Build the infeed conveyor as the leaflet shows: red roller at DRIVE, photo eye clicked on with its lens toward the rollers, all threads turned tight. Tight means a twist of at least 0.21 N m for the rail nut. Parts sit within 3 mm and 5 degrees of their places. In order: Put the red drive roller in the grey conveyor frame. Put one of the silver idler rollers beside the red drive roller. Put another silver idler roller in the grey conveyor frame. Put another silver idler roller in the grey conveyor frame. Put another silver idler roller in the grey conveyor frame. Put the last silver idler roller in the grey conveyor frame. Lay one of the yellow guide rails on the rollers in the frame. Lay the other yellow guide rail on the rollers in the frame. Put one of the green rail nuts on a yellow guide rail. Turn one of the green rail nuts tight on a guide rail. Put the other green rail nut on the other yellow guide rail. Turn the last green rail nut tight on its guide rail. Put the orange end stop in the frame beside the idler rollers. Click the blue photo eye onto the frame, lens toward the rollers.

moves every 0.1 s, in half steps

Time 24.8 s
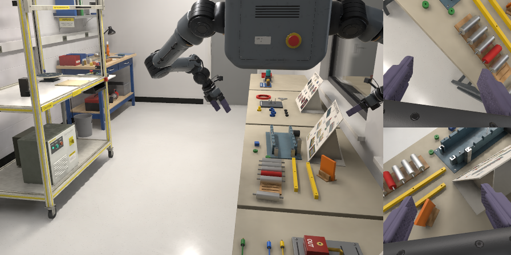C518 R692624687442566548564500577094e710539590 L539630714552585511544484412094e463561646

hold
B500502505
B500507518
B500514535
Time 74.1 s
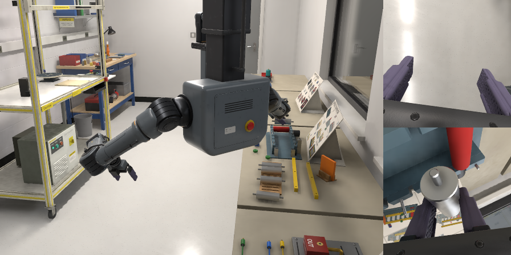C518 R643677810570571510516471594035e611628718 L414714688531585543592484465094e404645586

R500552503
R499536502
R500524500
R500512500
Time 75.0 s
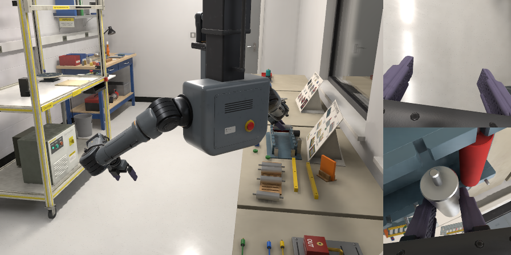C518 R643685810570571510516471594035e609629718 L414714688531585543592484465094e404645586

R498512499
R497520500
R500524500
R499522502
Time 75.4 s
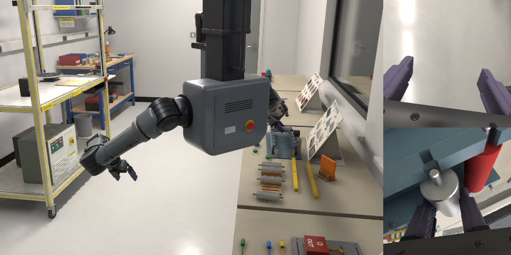C518 R642689810570571510516471594035e608630719 L414714688531585543592484465094e404645586

R499522502
R500520500
R500514500
hold
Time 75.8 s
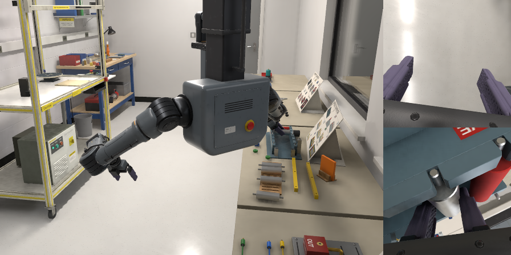C518 R642693810570571510516471594035e606631719 L414714688531585543592484465094e404645586

hold
hold
R500500500500500500510
R500500500500500500508
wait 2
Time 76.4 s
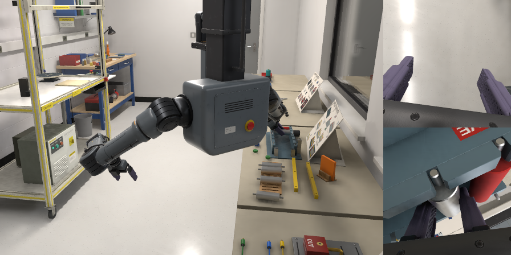C518 R642693810570571510516471594035e606631719 L414714688531585543592484465094e404645586

hold
hold
R500498500
R497480500
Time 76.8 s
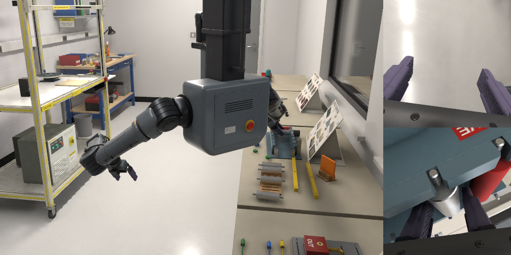C518 R642692810570571510516471594043e606631719 L414714688531585543592484465094e404645586

R494458498
R493438499
R494426498
R496424499e510484503
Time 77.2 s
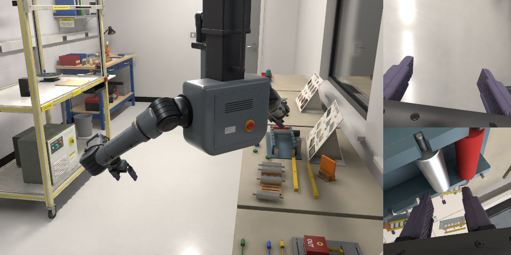C518 R641678810570571511515470594043e610630718 L414714688531585543592484465094e404645586

R500430500
R502448501
R500470500
R498488499
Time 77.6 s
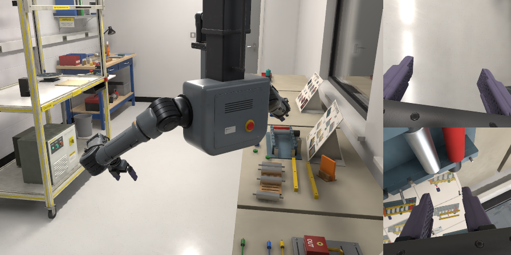C518 R641668810570571511516471594043e611627718 L414714688531585543592484465094e404645586

hold
R500500500
hold
B500501500
B502506497
B506516492
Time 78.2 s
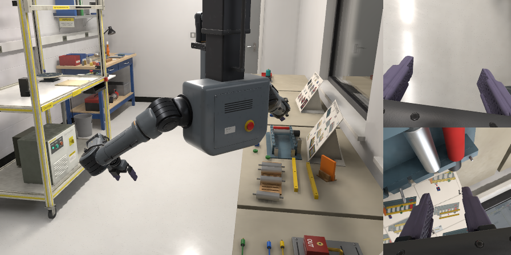C518 R641668809570571510516471594043e610627718 L414714688531585543592484465094e403645586

B511528486
B515539481
B518548477
B520554475
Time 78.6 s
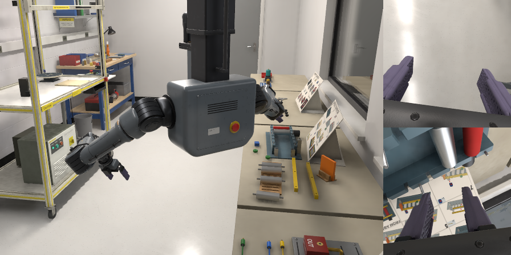C518 R635668799570571506521471593043e600627710 L402714691534585541590484460094e385645590

B522557472
B523559471
B523559471
B522556473
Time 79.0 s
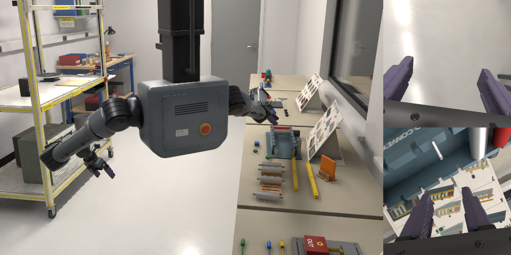C518 R624668784571571500529471591043e582627698 L382714696537585538586484452094e357645597

B520550476
B517542479
B513533484
B508523489
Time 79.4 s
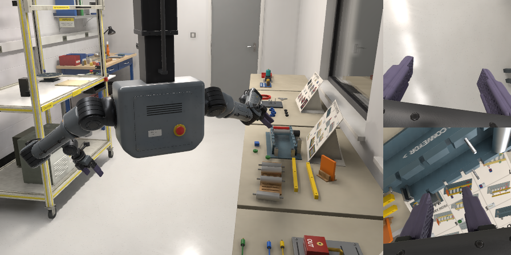C518 R615668774570571496535471589043e567627691 L368714702539585535583484447094e337645605

B504512494
B501505495
B499505488
B499511475
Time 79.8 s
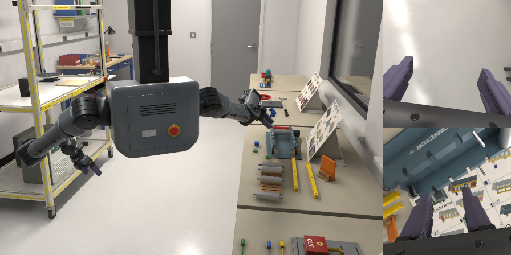C518 R616668770570571494537471588043e565627688 L367714704540585535582484444094e333645607

B499519462
B499526451
B499530441
B499533434
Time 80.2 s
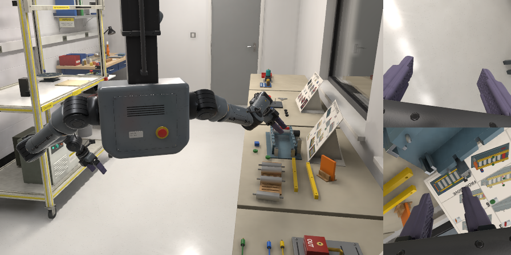C518 R629668742569571484549471582043e568627668 L374714712545585528573484433094e326645622

B499535429
B499537426
B499538425
B499537426
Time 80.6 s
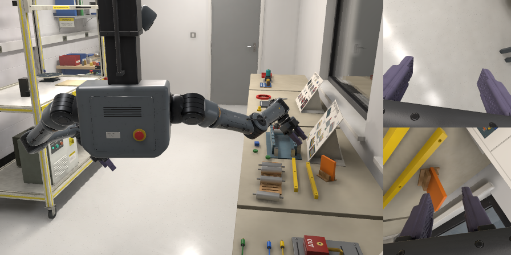C518 R642668695563571469566471569043e566627637 L387714724550585518556484419094e320645646

B499535430
B499532436
B499528444
B500523453
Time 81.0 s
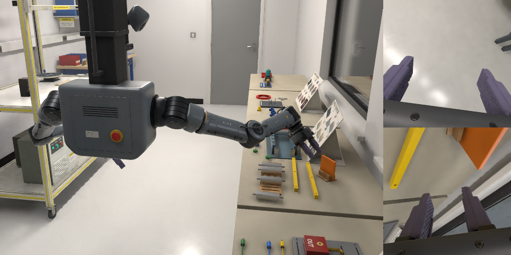C518 R645668652556571457579471554043e559627611 L400714731552585507539484409094e320645668

B500518463
L502500502 B499512475
B499505488
hold
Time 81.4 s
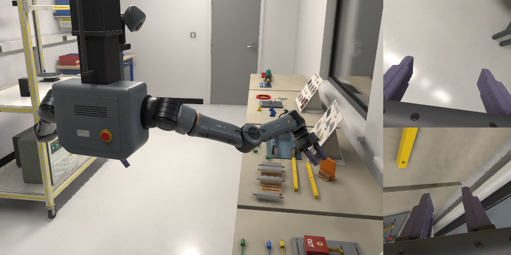C518 R643668635552571453583471548043e554627600 L406714734553585503531484406094e321645677

hold
hold
hold
hold
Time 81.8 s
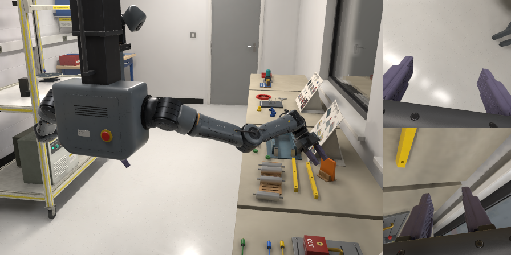C518 R644668635552571453583471548043e554627601 L406714734553585503531484406094e321645677

hold
hold
R487506517498492502500
R472512537497484505500
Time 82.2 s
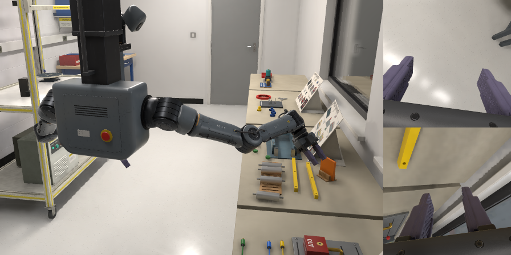C518 R642669638553571454581472551043e554628601 L406714733553585503531484406094e321645677

R456518557493478506500
R447522572491472506500
R441526581492468508500
R437528582490466510500
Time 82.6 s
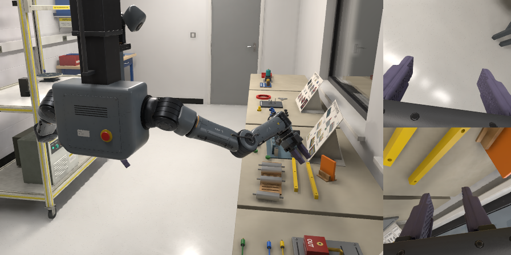C518 R630674654559571462569480569043e550634604 L406714734553585503531484406094e321645677

R437528584490466510500
R436528586492466508500e479514535
R436526586492466508500
R436526586490466510500
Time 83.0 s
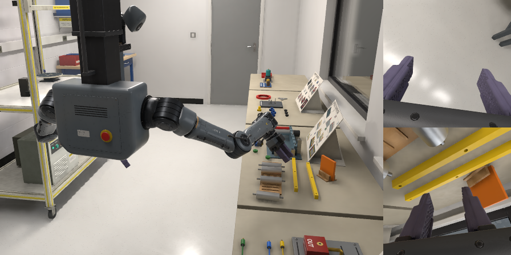C518 R617679670562573472552488585043e545638611 L406714734553585503531484406094e321645677

R436528586490464510500
R437528582492466510500
R446524570494472508500
R456518559495476507500
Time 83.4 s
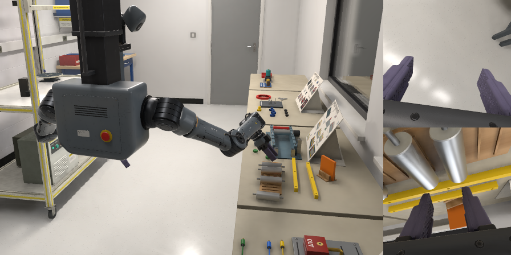C518 R602686689563576483528498596043e541639619 L406714734553585503531484406094e321645677

R469512542497482505500
R481506525497490503500e495492515
R492504510e498492511
Re503496503
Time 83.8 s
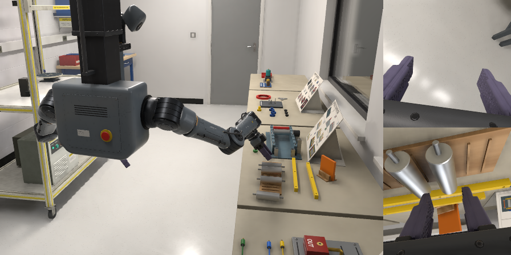C518 R599687694563577486522501598043e539638623 L406714734553585503531484406094e321645677

hold
hold
R510514498
R521528495502500500500
